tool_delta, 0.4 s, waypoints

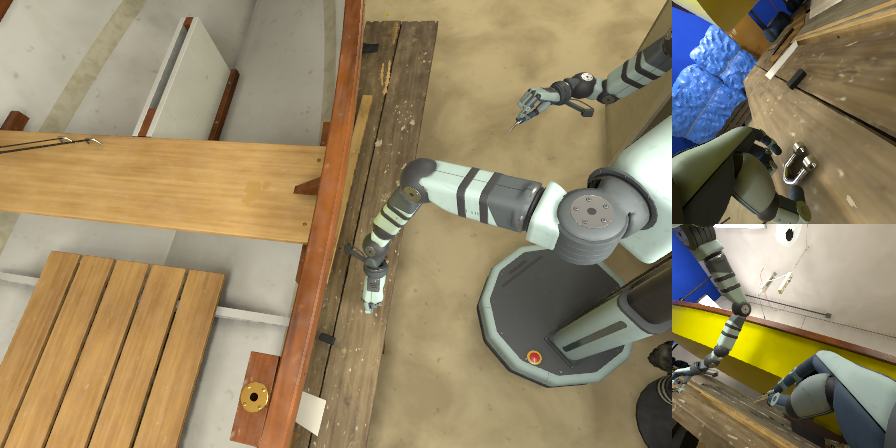R 311 1042 729, -74 42 -52, -53 -84 8, 0, tips 12 32 105, 14 45 106, 5 37 56, -8 35 50. L -130 1209 291, 0 100 -1, 19 0 98, 30, tips 13 -10 91, 13 -69 92, 6 -36 62, -9 -34 55. Camera 1917, -18 90 40, 98 19 0

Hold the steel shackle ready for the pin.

R500500500t501506498i501494498m500500501r500500500 L500499508500500499500t500500500i500500500m500500500r500500500
